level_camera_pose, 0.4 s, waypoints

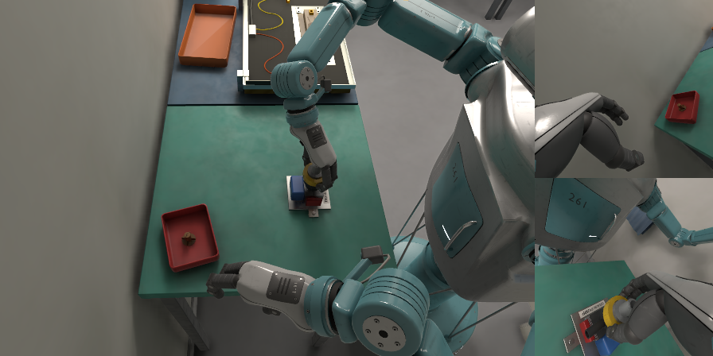R 126 681 462, 0 100 1, 47 1 -88, 46, tips 14 16 125, 24 77 125, 6 77 125. L -16 539 148, -34 94 5, 89 34 -29, 60, tips 15 -9 124, 24 -84 125, 6 -84 125. Base. Camera 767, 2 84 55, 100 -3 0
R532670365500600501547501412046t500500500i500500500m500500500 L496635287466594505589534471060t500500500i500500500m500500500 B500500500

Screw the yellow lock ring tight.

R532671365500600501465501406031t505542486i497477494m499477492 L496635287466594504589534471060m500501500
